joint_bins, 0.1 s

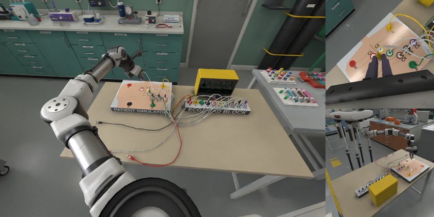R joints -39 93 90 67 -106 -62 24, 951 -37 995, 34 -41 -85, -76 -65 1, 11. Torso joints 673. Base. Camera 247 -18 1463, 66 -15 -74, -22 -98 0

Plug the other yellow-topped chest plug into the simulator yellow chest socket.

127 121 133 133 139 148 115 0 128 128 128 128
